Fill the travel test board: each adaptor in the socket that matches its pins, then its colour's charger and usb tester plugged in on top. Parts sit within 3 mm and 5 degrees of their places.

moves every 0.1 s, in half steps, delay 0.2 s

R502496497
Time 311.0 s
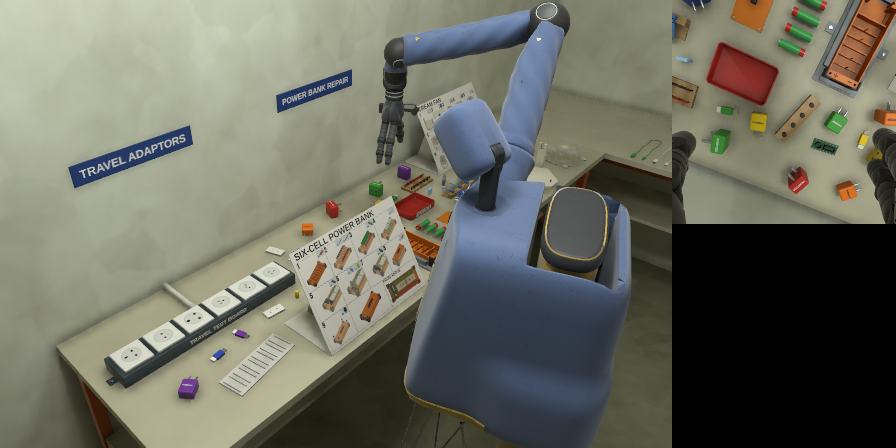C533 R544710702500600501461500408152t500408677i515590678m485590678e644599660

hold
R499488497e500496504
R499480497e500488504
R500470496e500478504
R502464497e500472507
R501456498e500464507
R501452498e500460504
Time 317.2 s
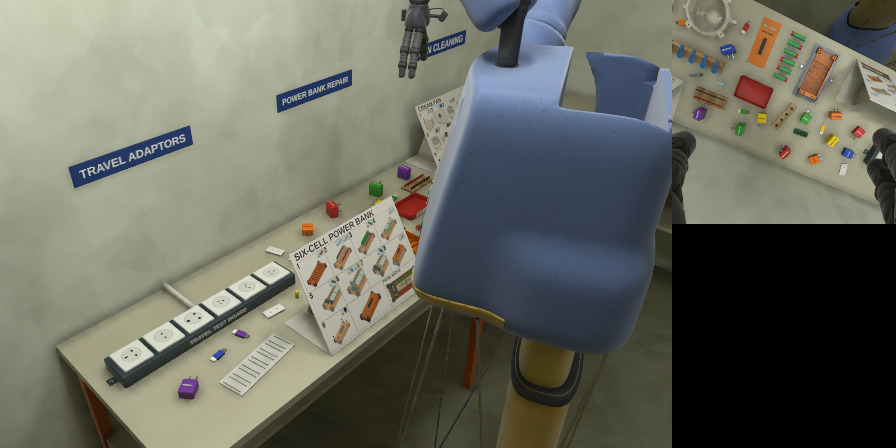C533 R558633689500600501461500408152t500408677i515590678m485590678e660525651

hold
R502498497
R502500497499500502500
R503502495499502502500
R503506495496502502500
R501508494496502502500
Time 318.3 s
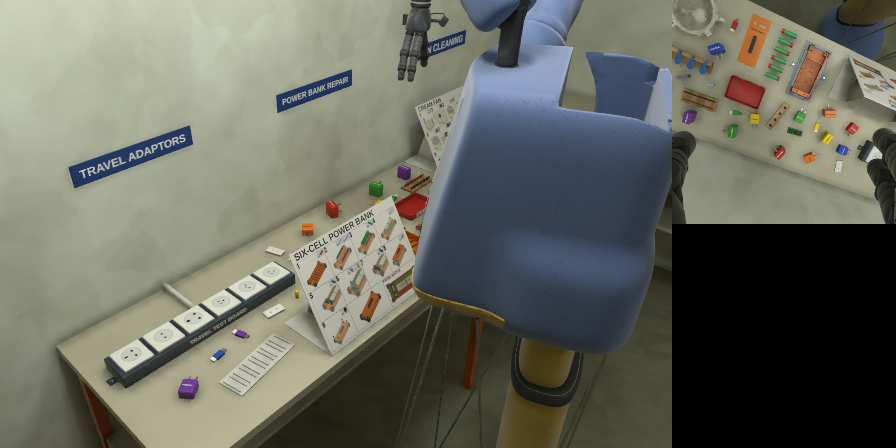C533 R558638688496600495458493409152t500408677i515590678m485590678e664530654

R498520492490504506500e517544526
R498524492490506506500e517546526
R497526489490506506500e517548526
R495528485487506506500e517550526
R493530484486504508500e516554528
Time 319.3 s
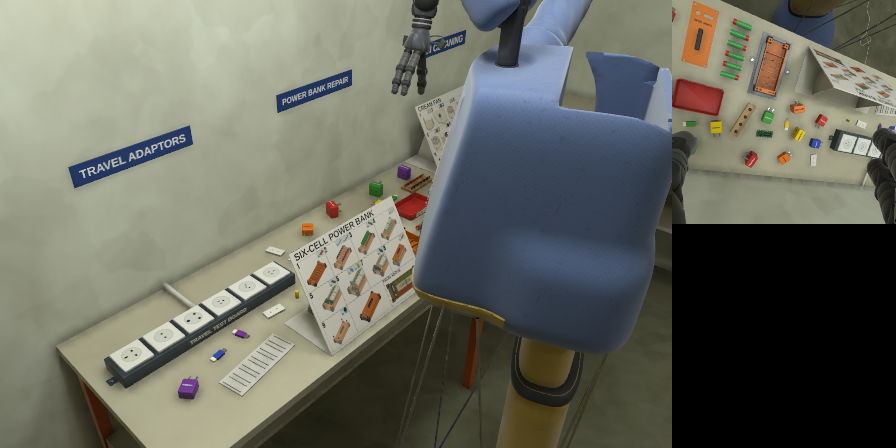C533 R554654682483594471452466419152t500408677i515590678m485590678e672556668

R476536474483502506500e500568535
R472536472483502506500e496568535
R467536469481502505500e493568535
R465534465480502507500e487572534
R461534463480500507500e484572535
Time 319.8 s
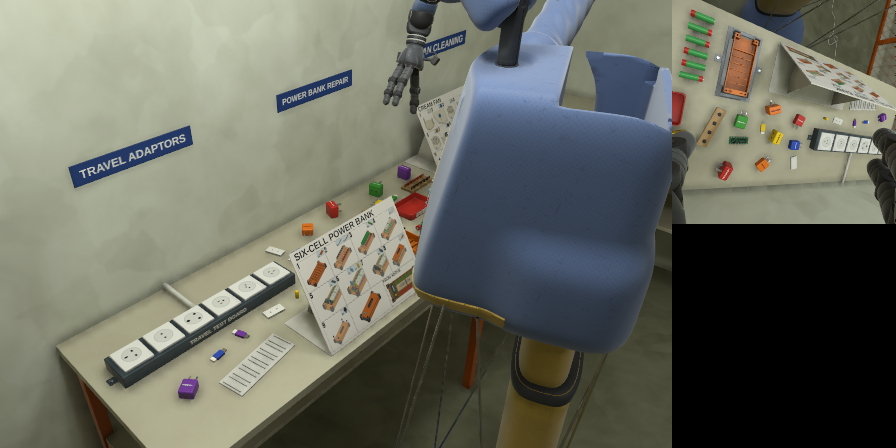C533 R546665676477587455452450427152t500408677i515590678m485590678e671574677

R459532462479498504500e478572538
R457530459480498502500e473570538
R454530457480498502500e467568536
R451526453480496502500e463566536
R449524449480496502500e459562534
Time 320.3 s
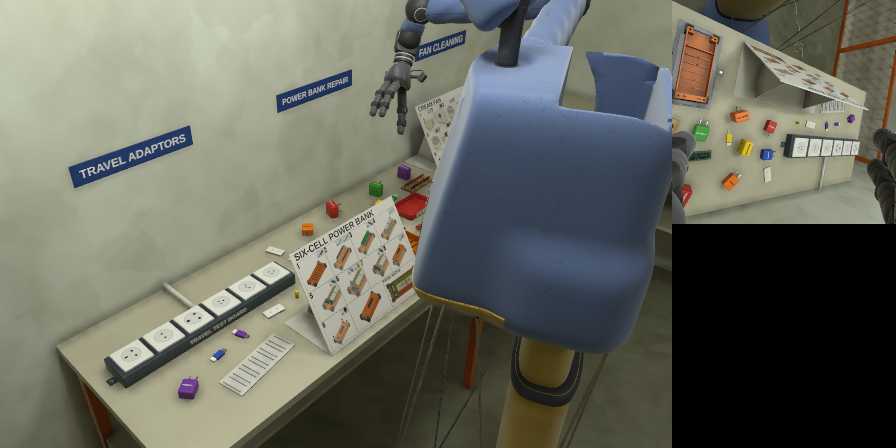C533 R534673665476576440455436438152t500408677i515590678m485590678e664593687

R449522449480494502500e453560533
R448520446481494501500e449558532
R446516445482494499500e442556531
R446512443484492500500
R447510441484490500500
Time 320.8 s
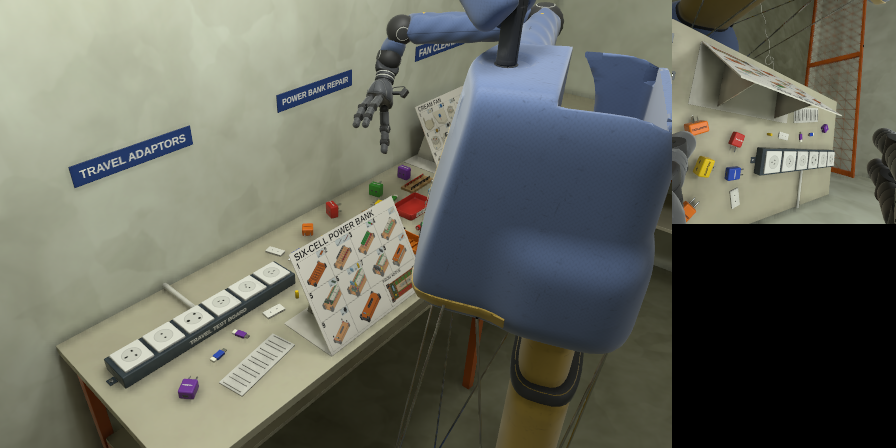C533 R520679651480564426458426447152t500408677i515590678m485590678e650610696

R446508438485490498500
R449506437486490496500e428538525
R450504436486488496500e422530526
R450500438489488496500e420522522
R447498432489486496500e409528521
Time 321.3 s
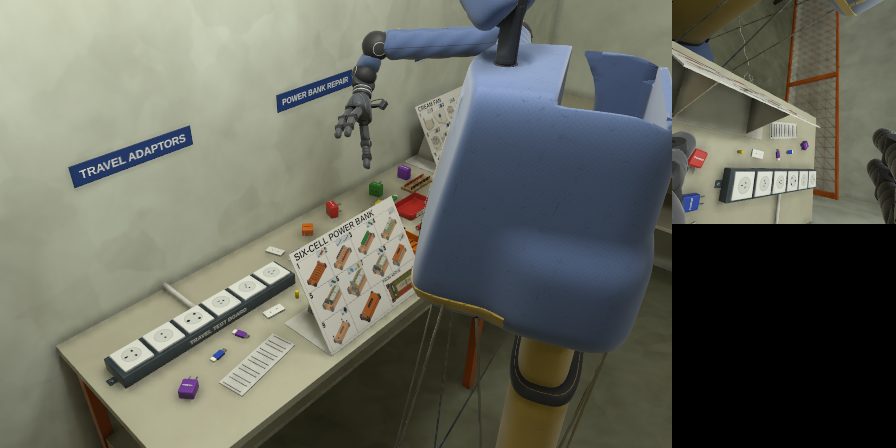C533 R509681638488555418460421453152t500408677i515590678m485590678e631621703

R446492429490486494500e405522521
R455496434491486492500e409512516
R460494437492486493500e414504512
R464492439495486493500e415500506
R466492439498486492500e415496503
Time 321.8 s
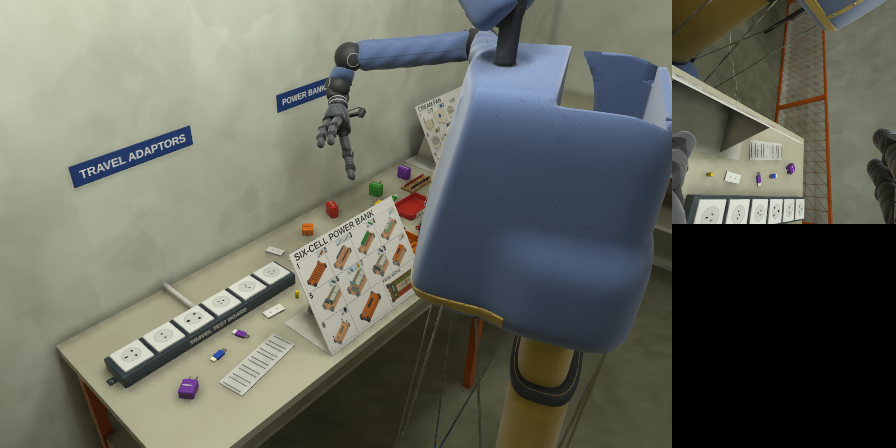C533 R496681621503548412461420455152t500408677i515590678m485590678e606625707

R468490440498486492500e412492504
R471490443498486492500e414486501
R471490446501488491500e417482500
R475492448502488492500e421480496
R478490450502488492500e423476497
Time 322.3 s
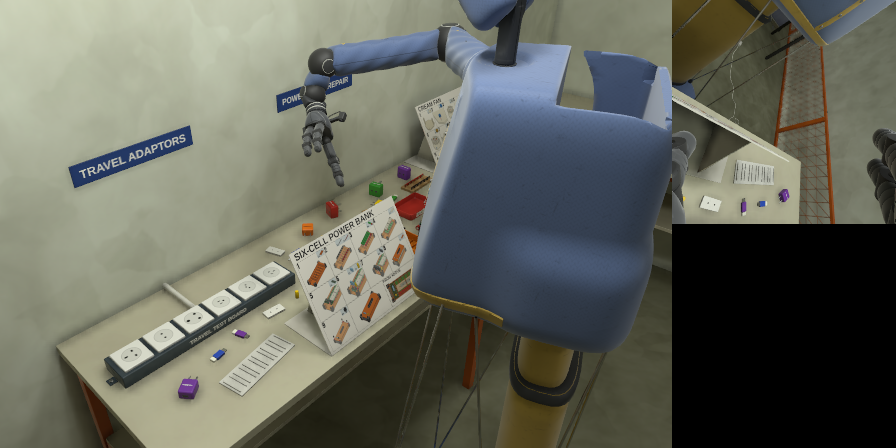C533 R488679606518546413461422451152t500408677i515590678m485590678e583623707

R481488454502488492500e427470490
R482490455505488491500e424468490
R484490456507488492500e426464487
R487492460508490491500e432464486
R487492462508490491500e433462484
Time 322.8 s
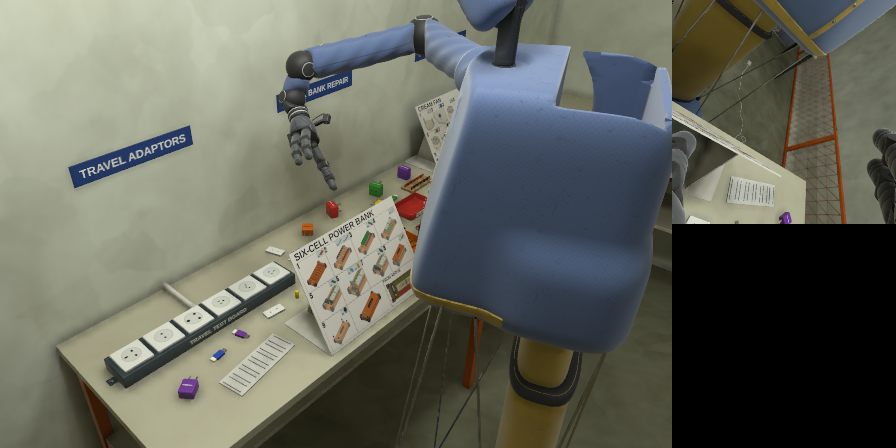C533 R483677594532547418461428443152t500408677i515590678m485590678e563615704

R490492466507490492500e438462482
R490492469507492492500e446462482
R490490473509492493500e447460483
R492492474509492493500e446460478
R494494475509494493500e453460477
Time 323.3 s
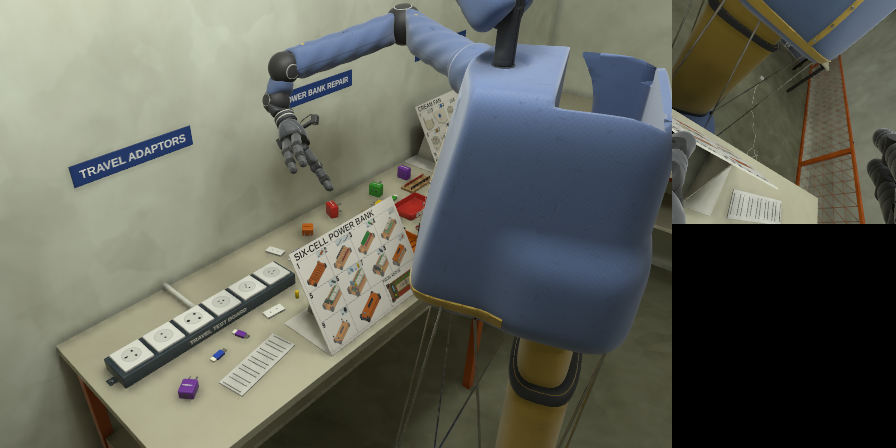C533 R480676587541549423461434436152t500408677i515590678m485590678e547606699

R494494478509494493500e459462483
R497494482509494493500e459462478
R496494484507494495500e463466480
R497494485509496496500e468464479
R496494486509496496500e468466479
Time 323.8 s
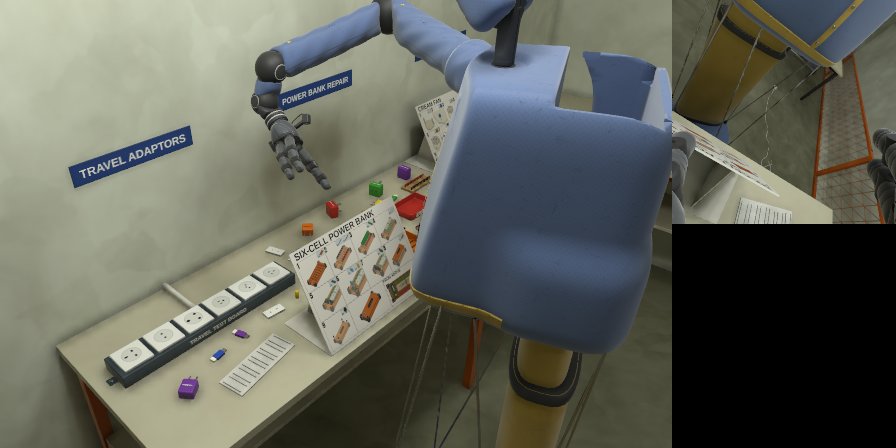C533 R478675582549552430461442429152t500408677i515590678m485590678e536596694

R498494487507496495500e472472484
R497496489506498497500e479476485
R499496490506498497500e480478486
R500496493e483476485
R500496493504498498500e483478485
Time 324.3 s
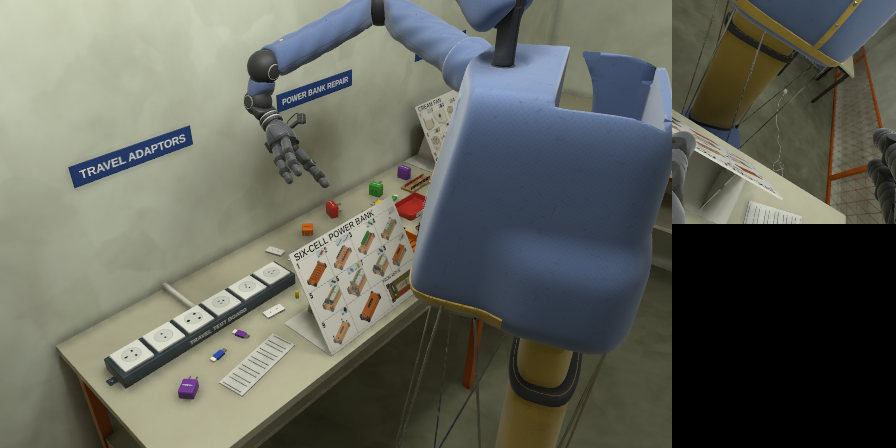C533 R478674581552555434461447425152t500408677i515590678m485590678e530589689

R500496493504498498500
R500498493504498498500
hold
hold
R502496497502500501500
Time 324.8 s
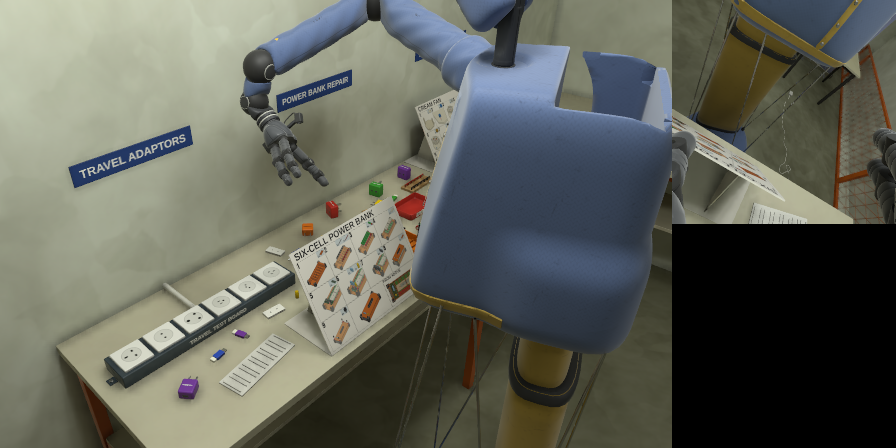C533 R477674580554555437461450423152t500408677i515590678m485590678e527586687

hold
hold
hold
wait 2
R502500497
hold
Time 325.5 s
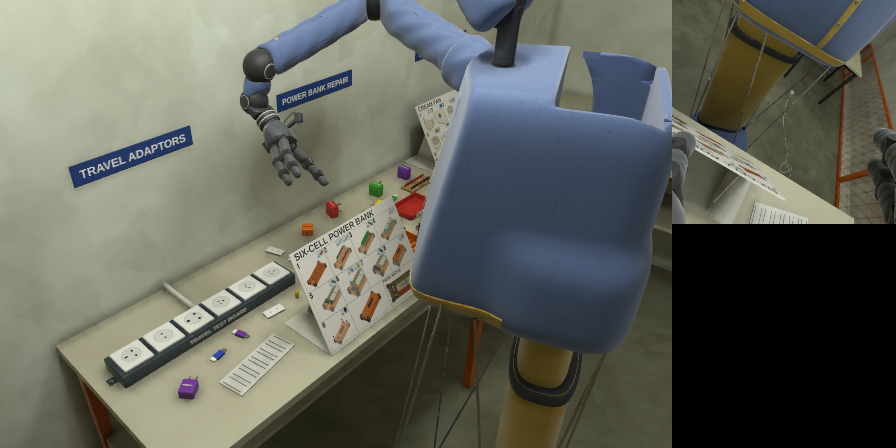C533 R477674580554556437461450422152t500408677i515590678m485590678e527586687

hold
R500498496
hold
R502498497t500502500i500498500m500498500
R511506509t500511500i500489500m500489500
R522516527503500499500t500512500i500488500m500488500
R534528548507500500500t500511499i500489499m500489499e522484506
R546538564509498501500t500508499i500490499m500490499e526478506
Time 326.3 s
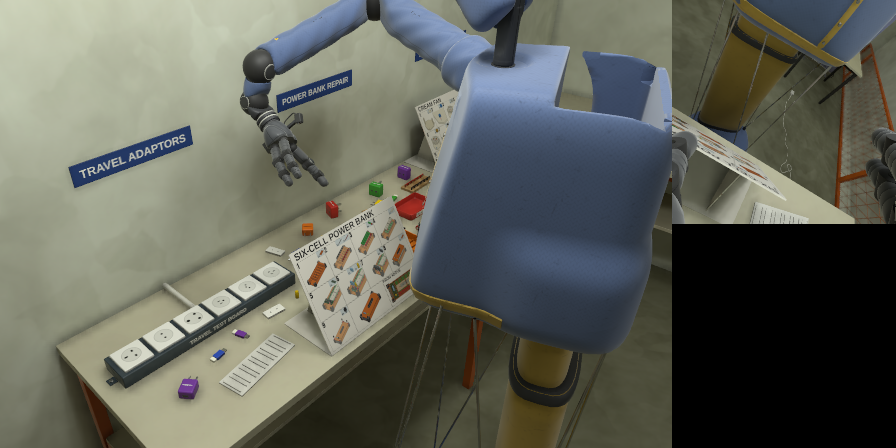C533 R479676583554556437461451422141t500417677i515581679m485581679e529586688

R557550577513498501500t500506500i500489500m500489500e533480510
R563556586519498499500t500506500i500488500m500488500
R564560589523496500500t500506500i500488500m500488500
R562566588525496501500t500507500i500488500m500488500
R560574584527496502500t500508500i500488500m500488500e523498509
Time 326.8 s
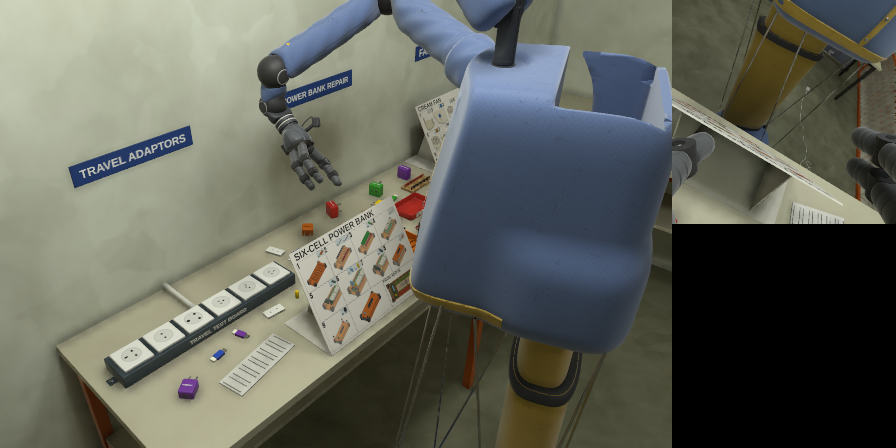C533 R491688602554563444461459417117t500427677i515566678m485566678e539583692

R557584580527496502500t500508500i500488500m500488500e515504506
R551594572527496502500t500509500i500488500m500488500e506516506
R547602562527496502500t500509500i500489500m500489500e499528506
R540608554528496503500t500510500i500495500m500495500e493538508
R537612547527498505500t500510500i500496500m500496500e490544506
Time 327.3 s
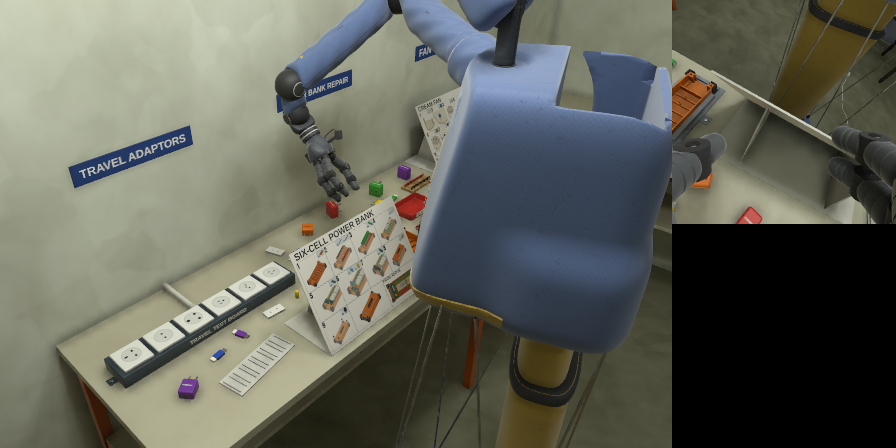C533 R507714626554574461464479409085t500440677i515547678m485547678e544586695

R535616544525498505500t500510500e486550504
R533616543523498504500t500501500i500498500m500498500e485558503
R527608537519500504500t500512499i500489499m500489499e499578509
R523596528514500504500t500504500i500499500m500499500e506576513
R517576519510500503500t500513498i500492499m500492499e510572511
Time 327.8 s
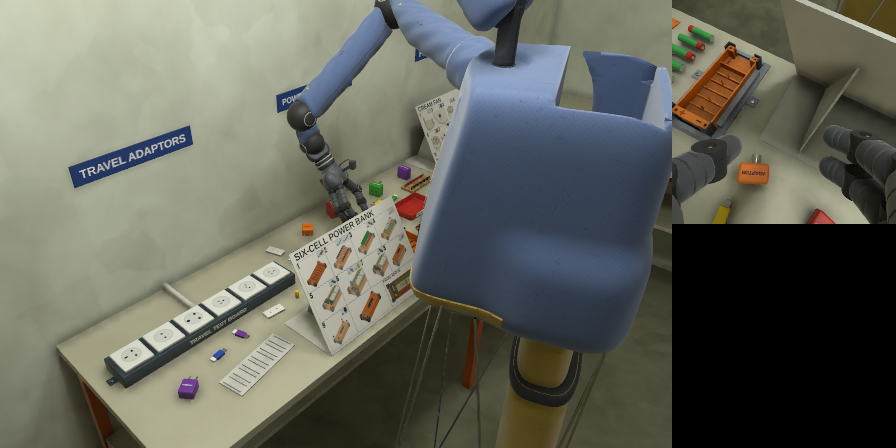C533 R514741638553581476465495406071t500450677i515544678m485544678e541601696

R508554507t500499500i500505500m500505500e508560507
R505536499503500502500e511548509
R502516497
R502508497
hold
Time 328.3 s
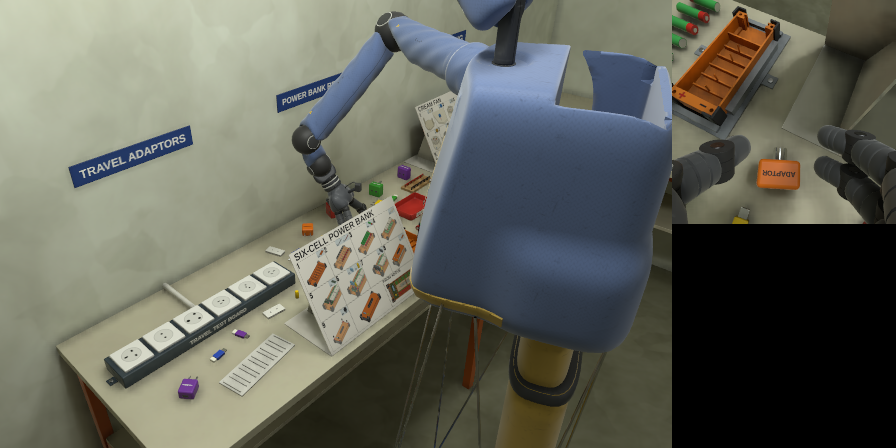C533 R517758642552583480465500406064t500456676i515542678m485542678e543614698

hold
hold
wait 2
R492514502495500488500t500501500i500499500m500499500
R483532509490500473500t500503500i500498500m500498500
R476540509486500464500t500510499i500493500m500493500
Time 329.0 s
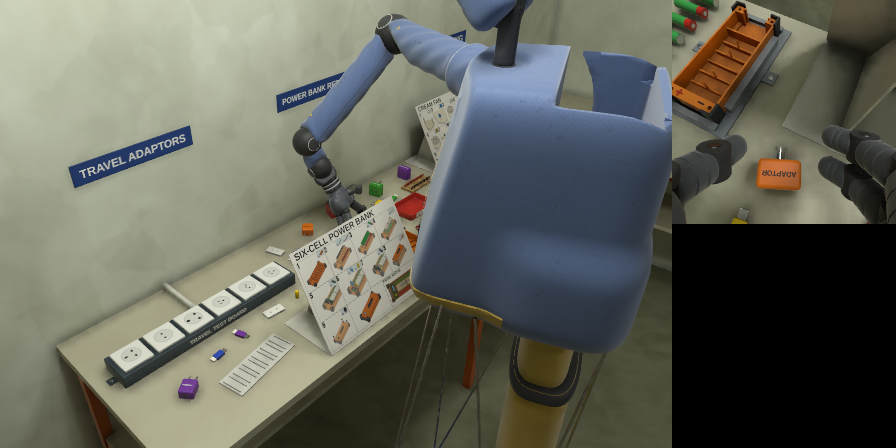C533 R517759642552583480465500406066t500455676i515543678m485543678e540615697

R476540509486500464500t500504500i500497500m500497500
R479536508488500465500t500511498i500491499m500491499
R484532507489500468500t500496501i500502501m500502501e384570418
R490528501493500480500e414548433
R497524498i500505501m500505501e452526460
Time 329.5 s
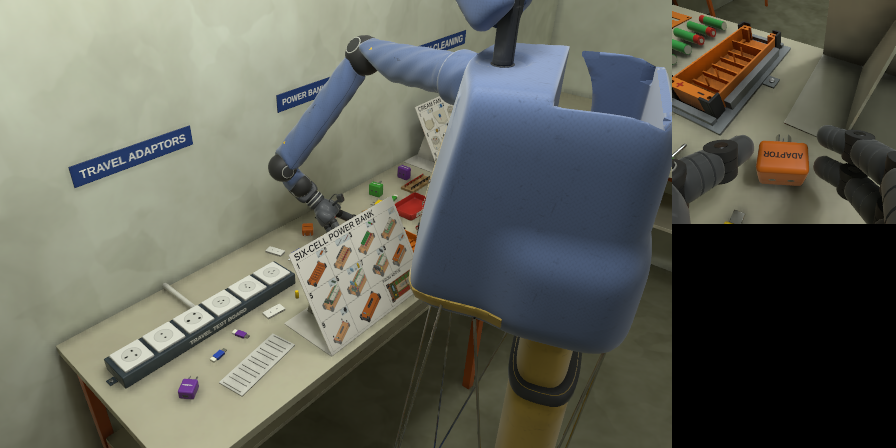C533 R511769645575560471464500407050t500464675i515537677m485537677e512632680

R503516499e474508478
R503512499e478506482
R501506498
R500502496
hold
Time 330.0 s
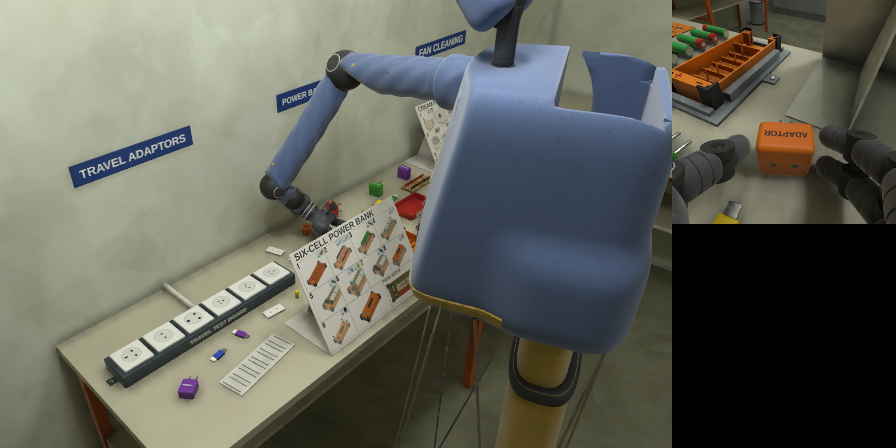C533 R511774645578555470464500407061t500458677i515541678m485541678e505634674

hold
hold
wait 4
R503496499
hold
hold
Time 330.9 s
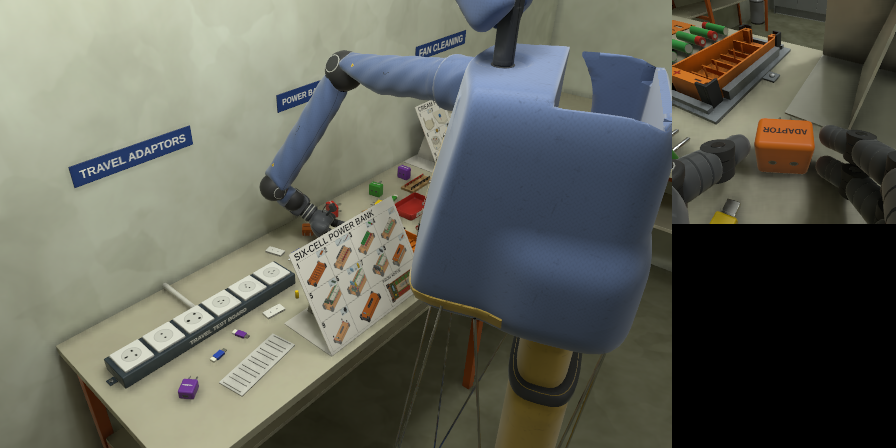C533 R510775645578555470464500407061t500458677i515541678m485541678e505634674

hold
Rt500505500i500494500m500495500
hold
Rt500505500m500494500
Rt500506500i500494500m500494500
Rt500506500i500494500m500494500
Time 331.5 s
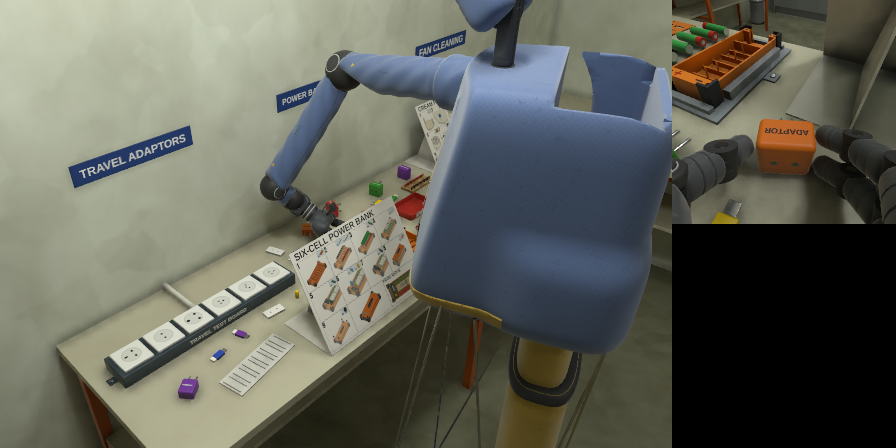C533 R511775645578555470464500407052t500462677i515536679m485537679e505634674

Rt500506500i500494500m500494500
Rt500508498i500494498m500494498
Rt500523492i500483495m500483495
Rt500537484i500472490m500472490
Rt500540482i500468489m500469489
Rt500540482i500467488m500467488
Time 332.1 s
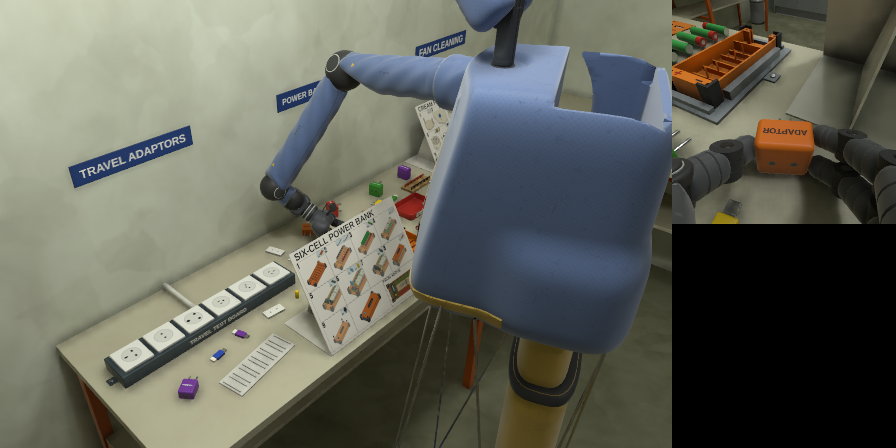C533 R511775645578555470464500407044t500467676i515533678m485533678e505634674

hold
Rt500539483
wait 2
R501478498
R499454497
R495428493
R493410484e496426502
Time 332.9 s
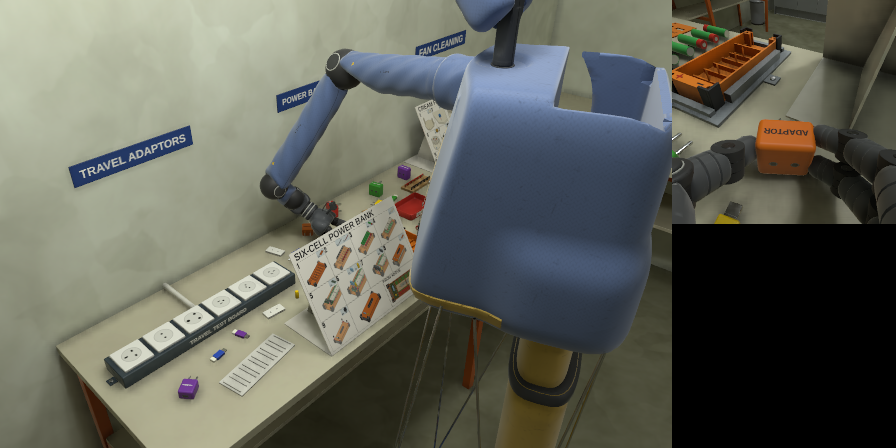C533 R510771645578555470464500407043t500468676i515533678m485533678e506631676

R488398477e485410494
R484390472e488410493
R481384466e498418496
R481382466
R480378463
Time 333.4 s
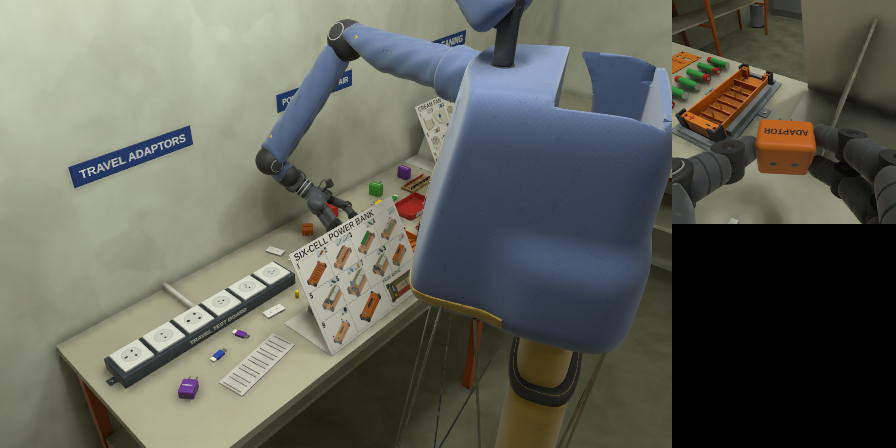C533 R506741639578556471464500407043t500468676i515533678m485533678e508608677

R483380462e500424488
R480378458e491412476
R479382453e485408466
R476386442e471390443
R477394433e466386431
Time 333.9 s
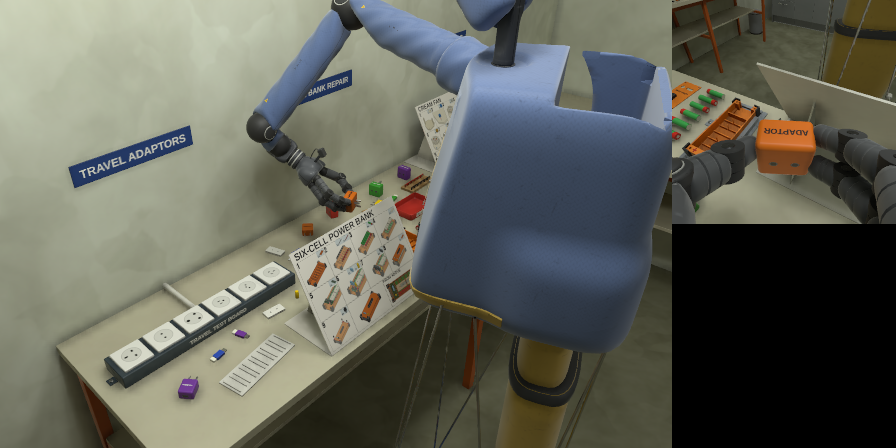C533 R502713630578556471465500406043t500468676i515533678m485533678e510585675

R480410416e476418446
R488430398e489464475
R514456390e502504504
R542478393e517526526
R573498406e534542545
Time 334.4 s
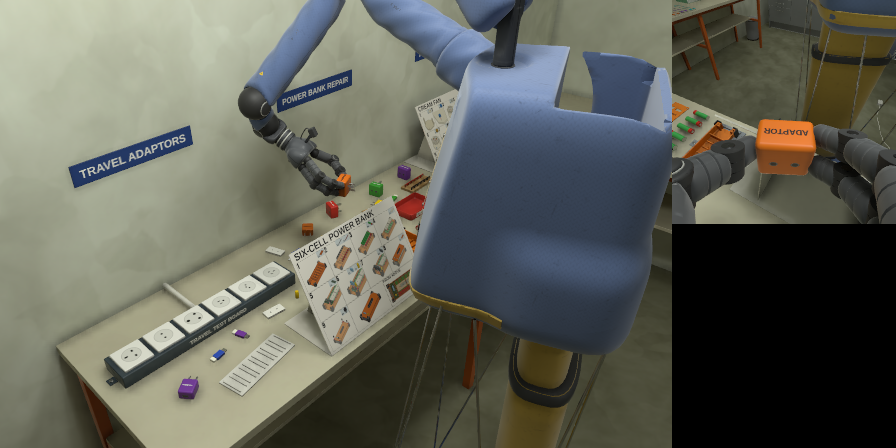C533 R500692604578556471465501406043t500468676i515533678m485533678e508567666

R597506422e547558558
R611516445e558568567
R617524462e560564560
R609528476e553552547
R595532484e547544539
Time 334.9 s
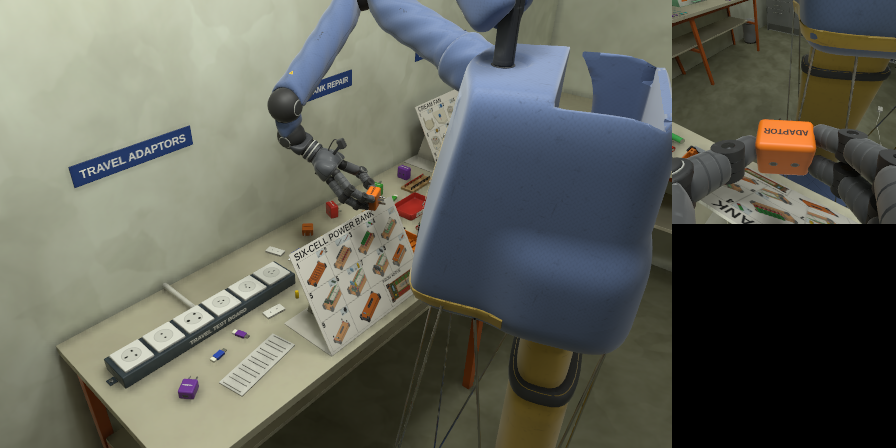C533 R527696590578555471465501406043t500468676i515533678m485533678e519580680

R573528490
R555520493
R533510496
R514502496
hold
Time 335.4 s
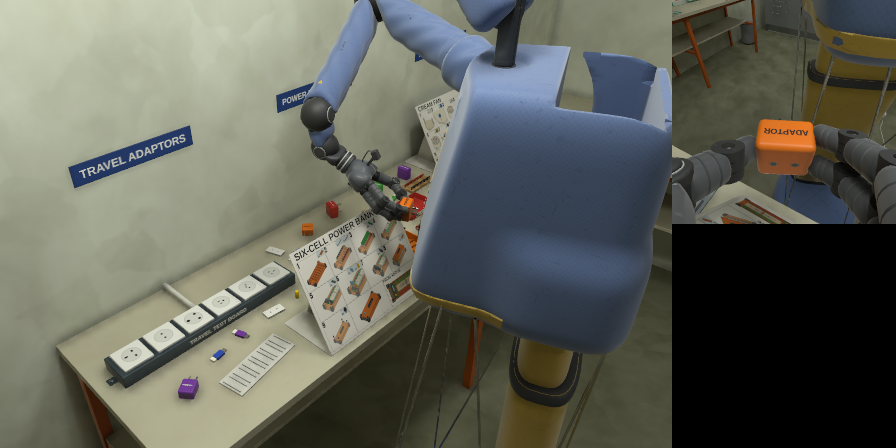C533 R542702589578555470464500407043t500468676i515533678m485533678e527588687

hold
hold
hold
B499502497
B495509487
B490520471
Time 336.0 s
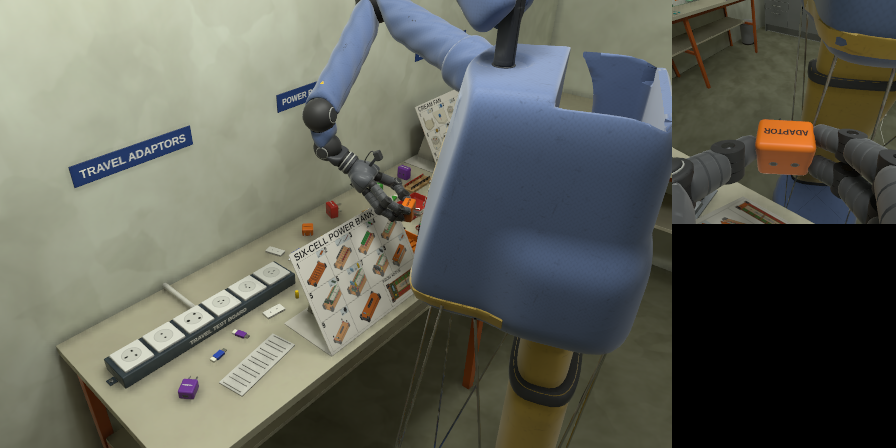C533 R542702589578555470464500407043t500468676i515533678m485533678e528588687

B484531455
B480540442
B478545434
B477548431
B478545434
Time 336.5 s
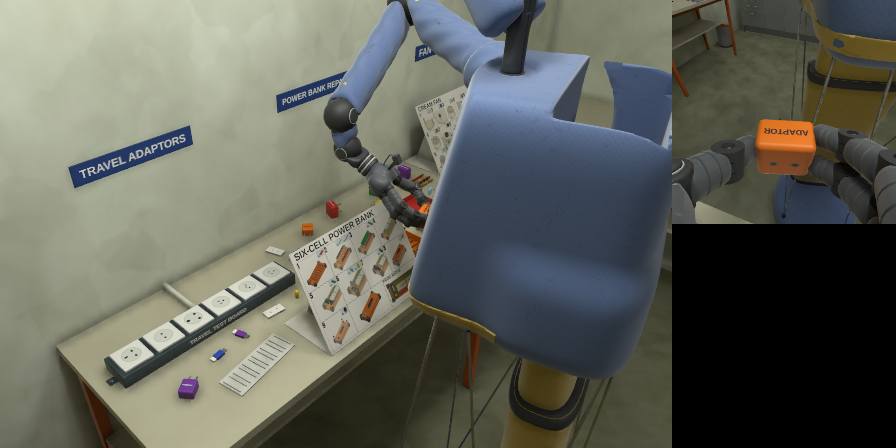C533 R557702576572555457449500414043t500468676i515533678m485533678e560588676

B480540441
B484531453
B489520471
B495509487
hold
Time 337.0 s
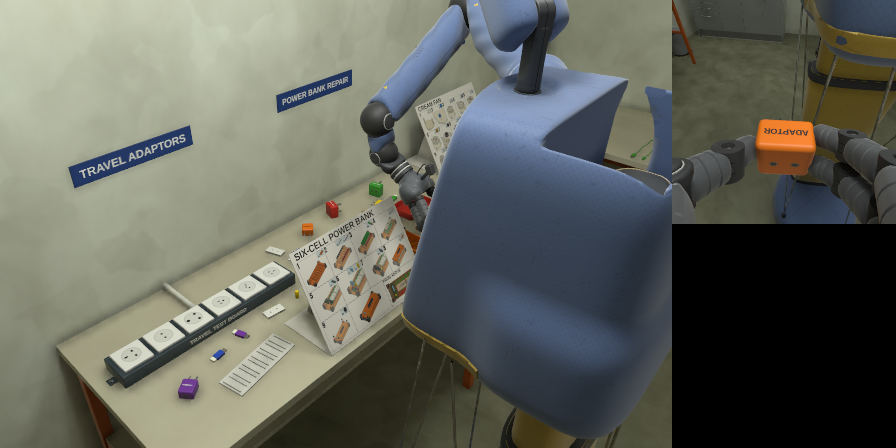C533 R571702559562555444433500426043t500468676i515533678m485533678e593588658

hold
hold
hold
hold
hold
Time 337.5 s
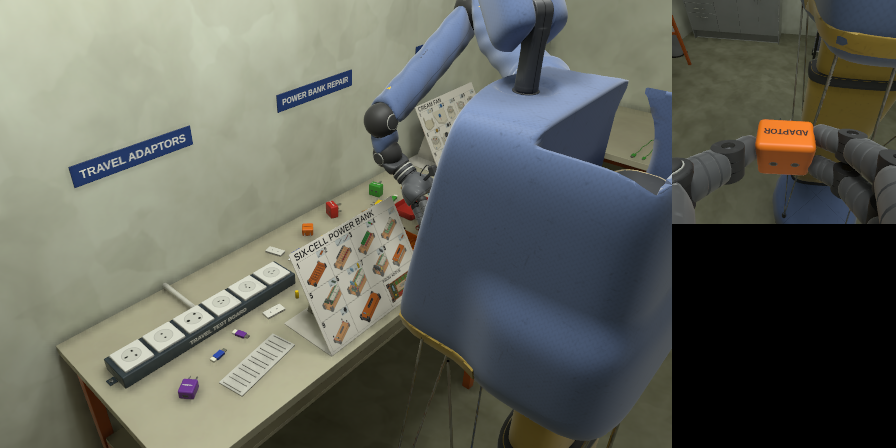C533 R571702560562555444433500426043t500468676i515533678m485533678e593588657

hold
hold
R484490504
R462482510
R438472519508502498500
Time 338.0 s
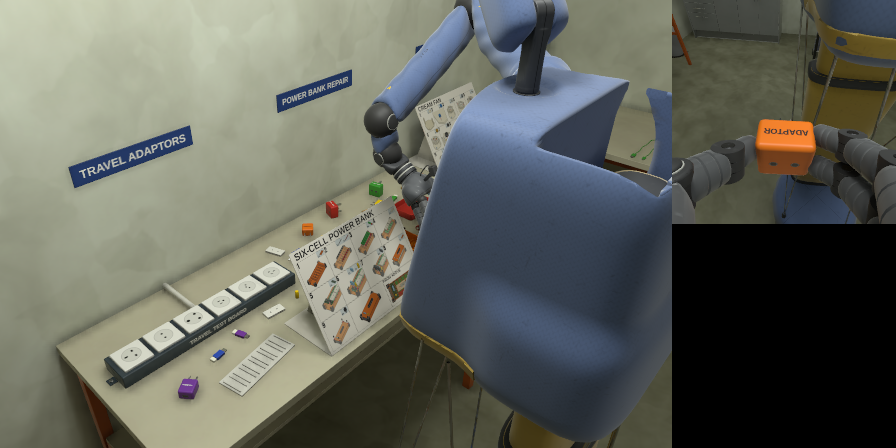C533 R570701560562555444433500426043t500468676i515533678m485533678e593588657

R421466523516504493500e444456481
R403464531526506492500e426446473
R391470536531508490500e412444465
R384476539537510489500
R384484539541512489500
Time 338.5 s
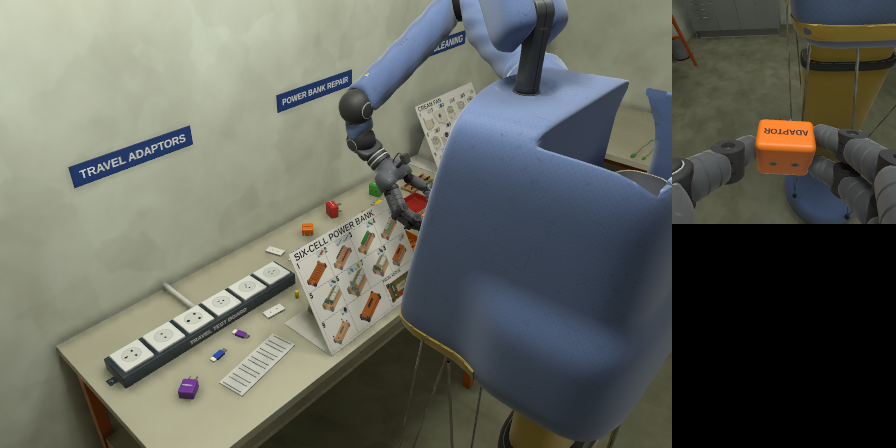C533 R545693569563561452430518431043t500468676i515533678m485533678e577577651

R387490538545514491500e401462451
R387494538548516493500e400464446
R387496538551518493500e400468441
R387498538552520494500e400472437
R387500538553522496500e406478435
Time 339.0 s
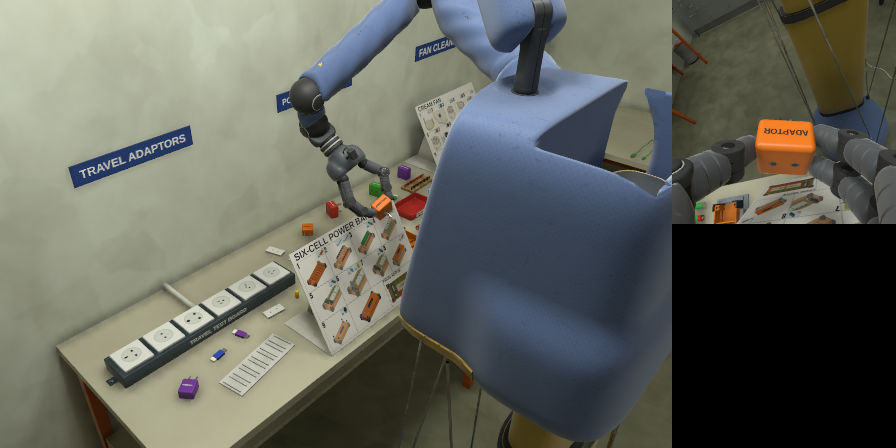C533 R517691579562572469424545453043t500468676i515533678m485533678e551567637

R387500538554522499500e407476429
R393502537552522503500e408464416
R395504536551522504500e413468414
R398512535552524507500e412470405
R398522535551524509500e415490411
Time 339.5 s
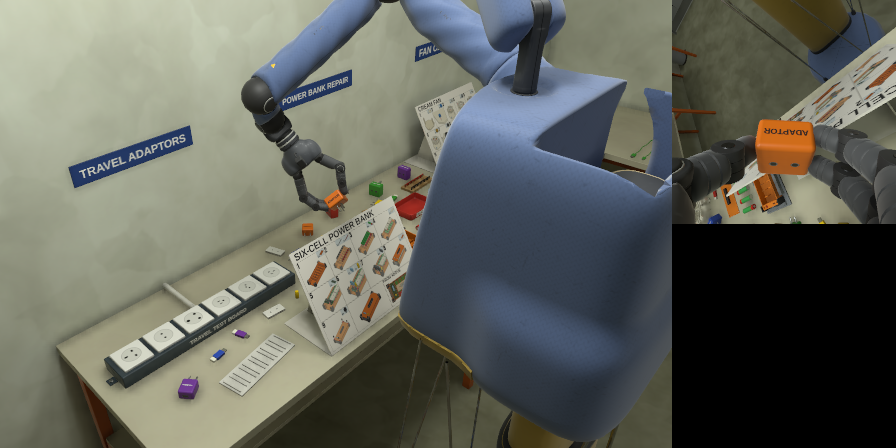C533 R488692590558581491419558494043t500468676i515533678m485533678e527559617

R402538533551524511500e414506413
R409560533550526513500e420532427
R420580530548526517500e428558449
R435594524545524517500e442584476
R445602519543522518500e449602491
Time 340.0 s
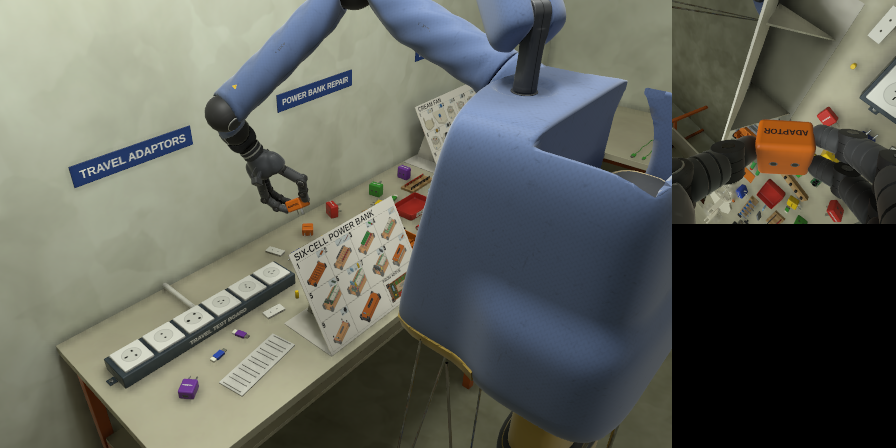C533 R461707599550585516418541540043t500468676i515533678m485533678e506563596

R451610516540522519500e452606488
R455614513537520520500e454604480
R456616511535518520500e455606474
R460608509528514519500e468616491
R468596507521510515500e479612497
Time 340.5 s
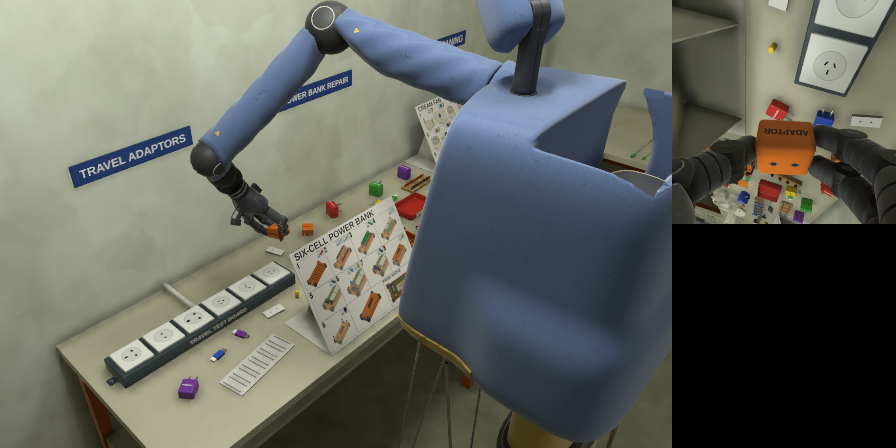C533 R448733604542585533424514563043t500468676i515533678m485533678e494589590

R483578506515508511500
R494560503509504508500t500538484i500466487
R499536502
R504520498
R501506498
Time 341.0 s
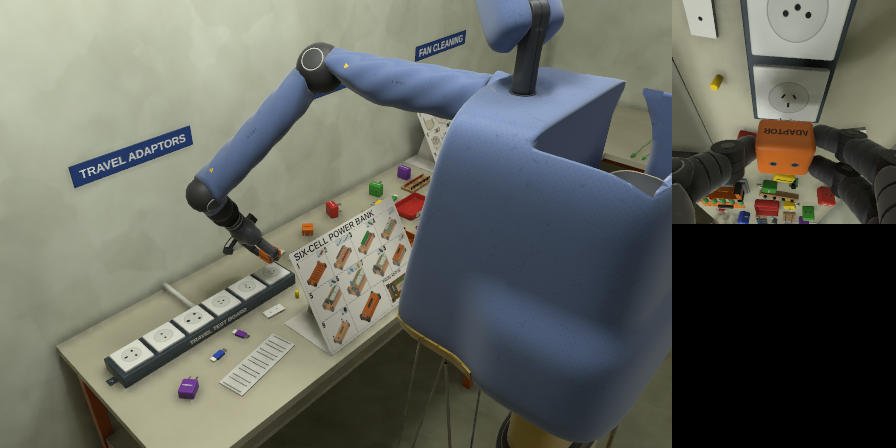C533 R443752606538584539428500569043t500467676i515533678m485533678e490607589

R501500498
R501498498502500501500
hold
hold
hold
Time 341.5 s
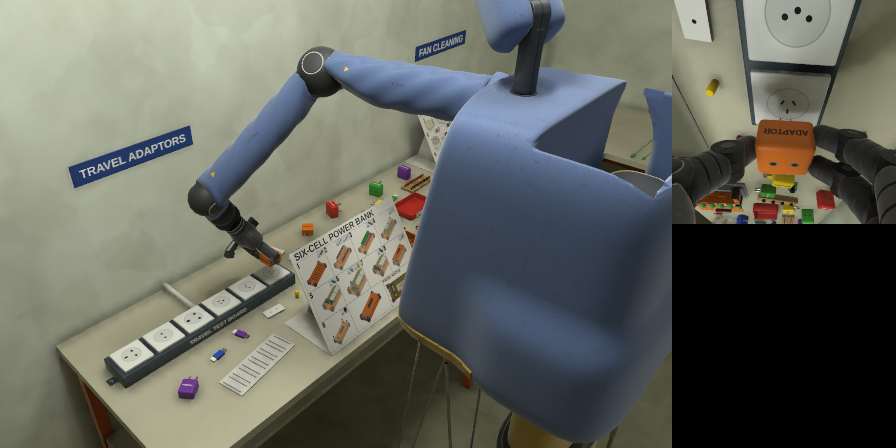C533 R443753606537584540428499569043t500467676i515533678m485533678e490608589

R499502497
R499508497e501528505
R499510497e503534511
R501510498e503534506
R500508500
R501508498
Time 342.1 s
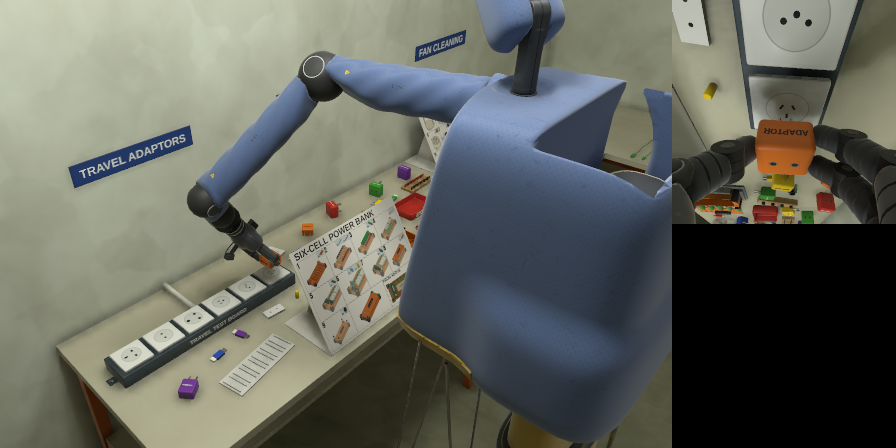C533 R443755606537584540428499569043t500467676i515533678m485533678e491613591

R499510497
R499508497502500501500
R499506497
R501506498
R501506498
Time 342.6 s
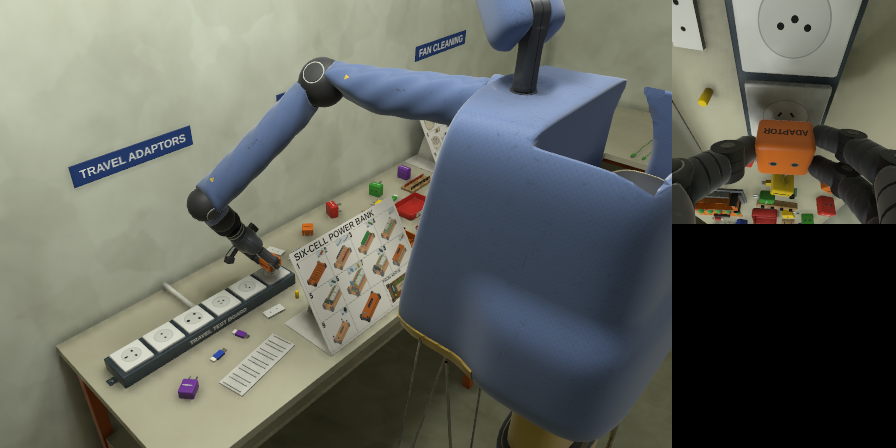C533 R443758606537584540428499569043t500467676i515533678m485533678e490615591

R501506498
R502506497
R502506497
hold
hold
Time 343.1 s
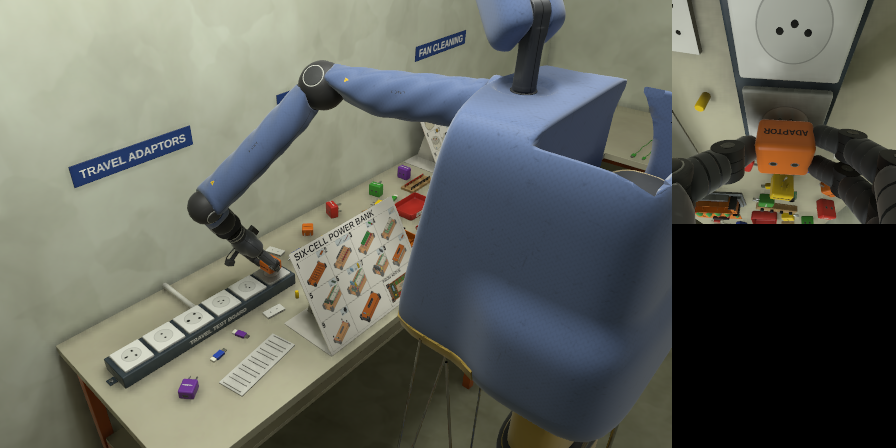C533 R443760606537584540428499569043t500467676i515533678m485533678e490617590

R501500498
R501506498
R501514498
R501518498
R501518498
R502518497
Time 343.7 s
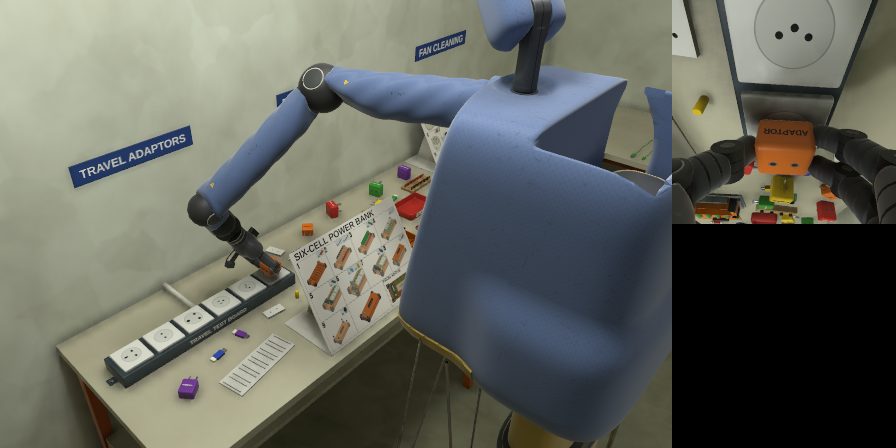C533 R443762606537583540428499569043t500467676i515533678m485533678e490619590

R504524498
R502524497t500539483i500468489m500468489
R502522497
hold
R502522497
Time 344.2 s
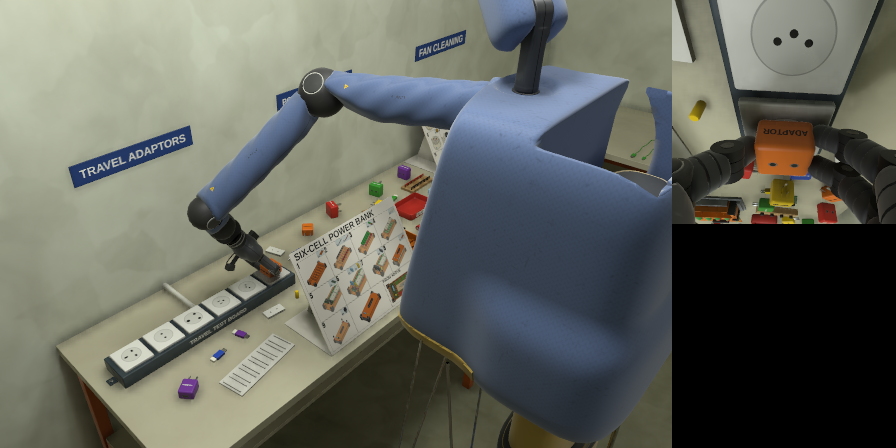C533 R443764606537583541428498569043t500467676i515533677m485533678e490621589

hold
hold
R502510497497500498500t500521493i500483496m500483496
R502498497t500501500i500499500m500499500
R502496497t500498500i500501500m500501500
Rt500498500i500503500m500503500
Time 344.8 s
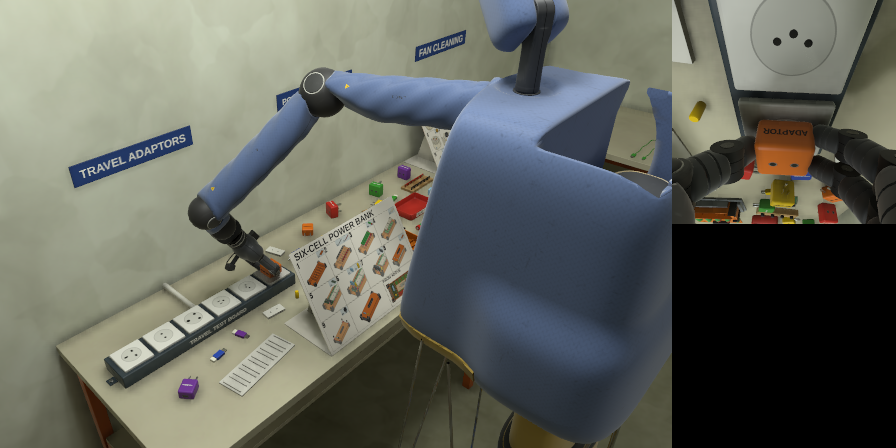C533 R443764606537584541428498570044t500466676i515533678m485533678e490621590

Rt500498500i500504500m500504500
Rt500494500i500508500m500508500
Rt500493500i500509500
Ri500506500m500504500
R501494498t500496500m500503500
